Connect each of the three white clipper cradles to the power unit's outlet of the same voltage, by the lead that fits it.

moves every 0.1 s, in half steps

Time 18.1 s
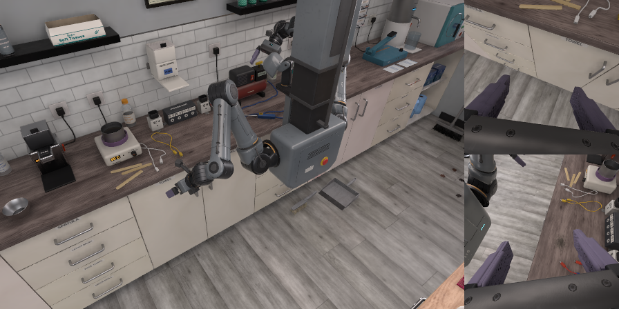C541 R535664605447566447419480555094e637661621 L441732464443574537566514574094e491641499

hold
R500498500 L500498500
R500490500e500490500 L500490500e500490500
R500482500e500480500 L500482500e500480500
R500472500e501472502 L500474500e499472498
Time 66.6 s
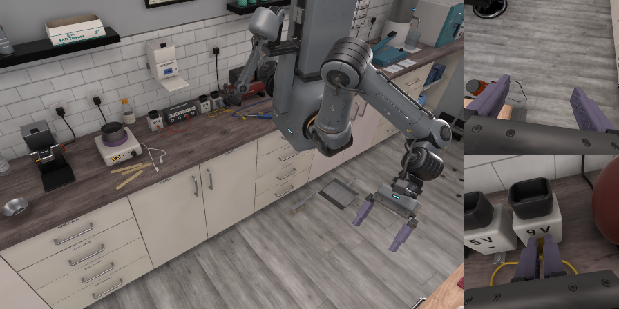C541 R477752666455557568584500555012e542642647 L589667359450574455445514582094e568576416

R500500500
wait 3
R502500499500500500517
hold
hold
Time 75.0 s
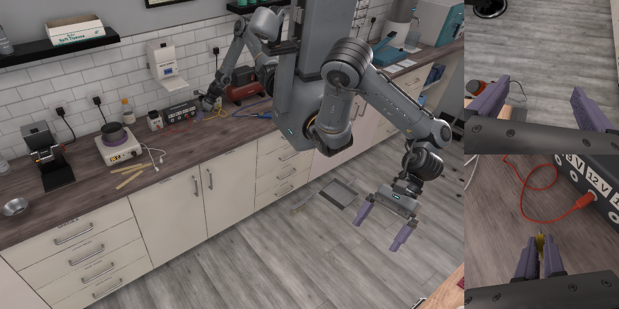C541 R445750618444581482492516598012e517627639 L589667359450574455445514582094e568576416

R456504495514574497500
R461504497513568495500
R463502498511562494500
R467504502509560495500
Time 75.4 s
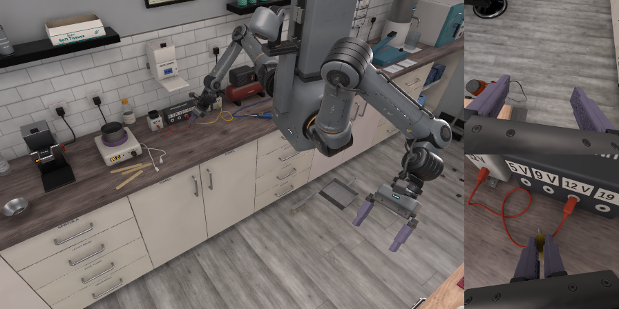C541 R436751617446582519542507590012e514640641 L589667359450574455445514582094e568576416

R467504503507560495500
R466506506507560495500
R467506510507554495500e450648456
R472510510505544496500e447602449
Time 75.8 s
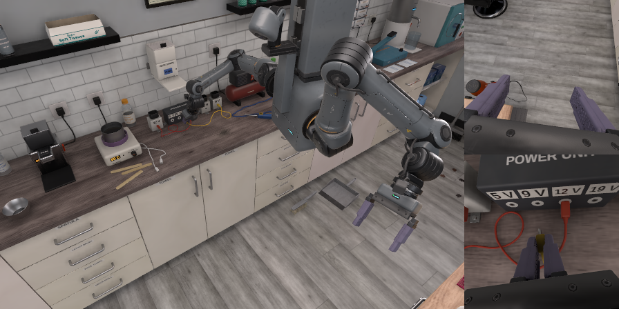C541 R429752618462582542576502564012e506671637 L589667359450574455445514582094e568576416

R476508511504526499500e464552464
R485508512504510499500e481516483
R495508508501502497500
hold
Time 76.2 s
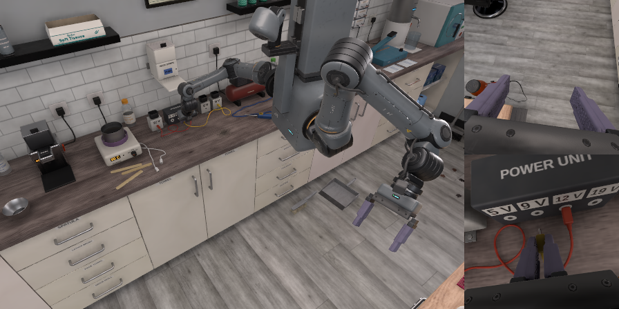C541 R425753620468582548583500555012e501677632 L589667359450574455445514582094e568576416

hold
hold
R496500508
R491500516
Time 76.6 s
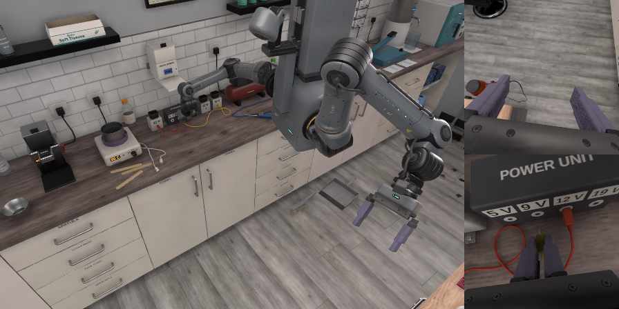C541 R425753621468582548583500555012e501677633 L589667359450574455445514582094e568576416

R489500517
R490500514
R491500516
R489500517
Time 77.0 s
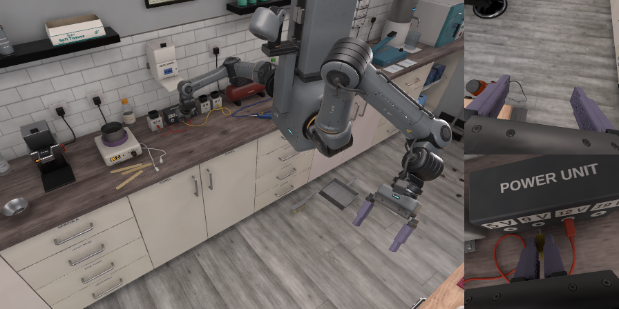C541 R422754625468582548583500555012e502676633 L589667359450574455445514582094e568576416

R490500514
R493500511
R493498511501500502500
R492496514
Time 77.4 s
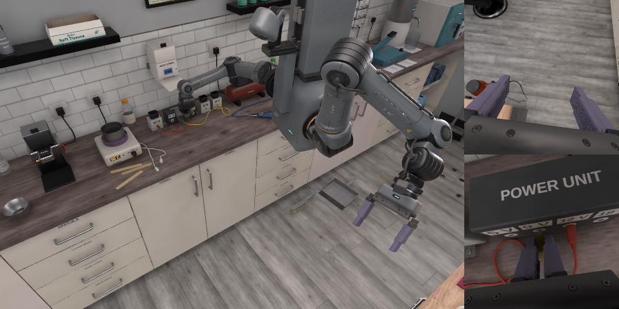C541 R421754627468582547583500555012e502675634 L589667359450574455445514582094e568576416

R490496514
R489496517503502503500
R488496519
R487494522
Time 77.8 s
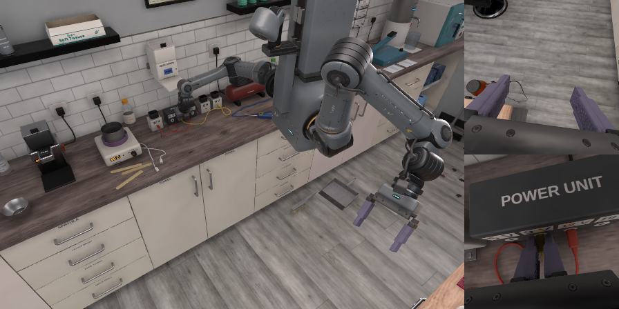C541 R420754628468582547584500555012e502675634 L589667359450574455445514582094e568576416

R489494517505500502500
hold
hold
R494496513
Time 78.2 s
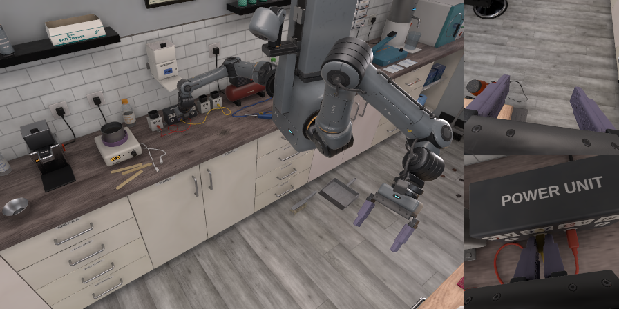C541 R420754628468582548583500555012e502675633 L589667358450574454445514582094e568576416

R496496508501500502500
R499498503
R502500499
R504500499
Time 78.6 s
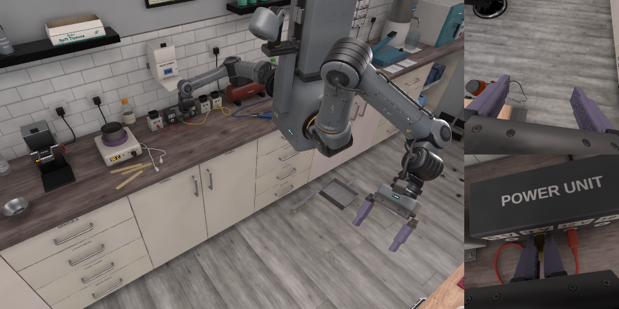C541 R420754628468582548583501555012e502675634 L589667359450574455445514583094e568576416

hold
R504500499499502498500
hold
hold
R500500500500500500500
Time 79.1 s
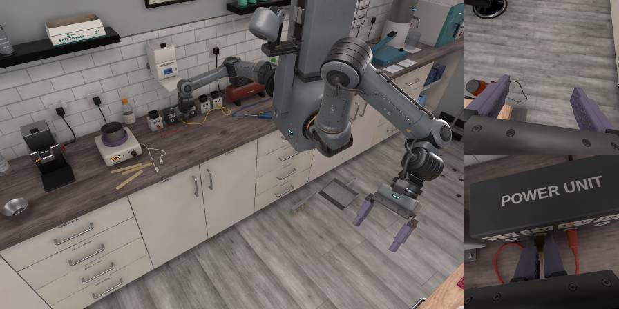C541 R420754628468582548584500555012e502675634 L589667359450574455445514582094e568576416

hold
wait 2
R502500499500500500516
hold
hold
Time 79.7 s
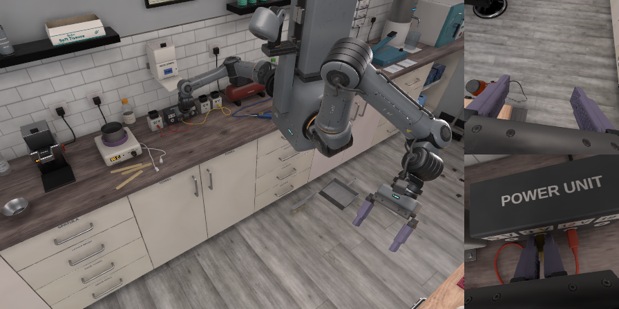C541 R420754628468582548584501555018e502675634 L589667359450574455445514582094e568576416

hold
hold
R502496495
R506490487
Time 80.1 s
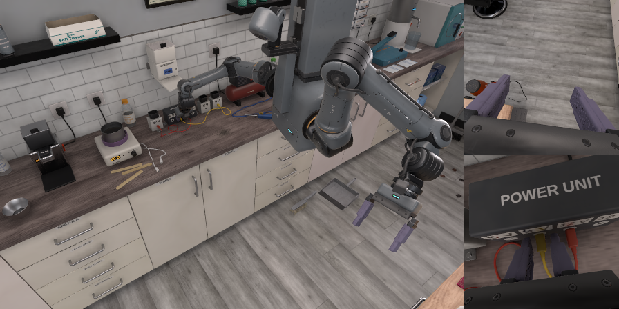C541 R421753628468582548584500555028e502675634 L589667359450574455445514582094e568576416

R504486471
R501484455
R492488433499488498500e476512481
R486494414499472498500e479508482
